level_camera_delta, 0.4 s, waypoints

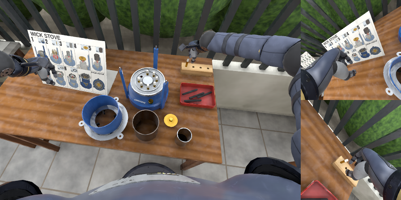R 226 586 601, 11 99 1, -13 0 99, 12, tips 15 28 124, 15 66 125, 6 44 74, -10 40 66, -21 39 59. L -400 482 380, 0 100 -1, 9 -1 -100, 12, tips 15 -28 124, 15 -66 125, 6 -44 74, -10 -40 66, -21 -39 60. Base. Head -5 60. Camera 736, 0 87 50, 100 0 0

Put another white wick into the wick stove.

R498512542499506512499t500500500i500500500m500500500r500500500l501500500 L500500500500500500499t500500500i500500500m500500500r500500500l500500500 B501500500 E501499
